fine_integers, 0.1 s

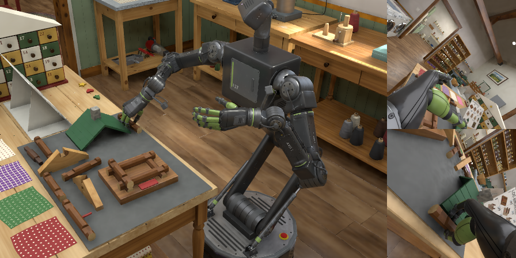R 435 -363 33, 2 -39 -92, 100 5 0, 25, tips 15 27 124, 24 67 125, 7 66 126, -10 40 66, -21 39 60. L 423 169 363, 23 -97 3, -97 -23 -4, 96, tips 15 12 123, 21 -106 124, 4 -106 125, -13 -107 122, -28 -104 102. Base. Camera 1192 1115 1049, -51 -67 -54, -80 60 0
43457,-36250,3263,19420,20491,-3975,2457,1475,2690,12430,2399,6677,12510,659,6618,12563,-968,4040,6572,-2141,3900,5963,42307,16949,36315,13393,-11071,14277,9600,1503,1197,12309,2112,-10566,12424,397,-10620,12530,-1257,-10690,12154,-2815,-10437,10222,0,0,0

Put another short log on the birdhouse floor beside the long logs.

43455,-36255,3279,19420,20490,-3973,2172,1475,2590,12429,2399,6277,12511,659,6518,12563,-970,4040,6557,-2105,3907,5898,42324,16945,36308,13391,-11079,14282,9600,1502,1195,12310,2112,-10562,12425,397,-10616,12531,-1257,-10692,12153,-2815,-10435,10223,8,25,0
